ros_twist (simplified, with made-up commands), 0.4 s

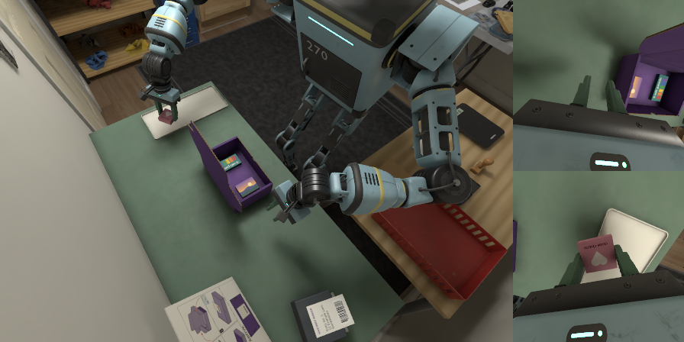R 593 -339 96, 16 8 -98, 46 -89 0, 55. L 556 240 124, 32 -25 -91, -13 -97 22, 28. Base. Camera 789 378 857, -35 -34 -87, -75 66 4

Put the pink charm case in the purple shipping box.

right_twist: {linear: {x: -0.128, y: 0.229, z: 0.053}, angular: {x: 0.00, y: 0.00, z: 0.67}}
right_gripper: {position: 0.053}
left_twist: {linear: {x: 0.000, y: 0.000, z: 0.000}, angular: {x: 0.00, y: 0.00, z: 0.00}}
left_gripper: {position: 0.028}
cmd_vel: {linear: {x: 0.000, y: 0.000}, angular: {z: 0.000}}
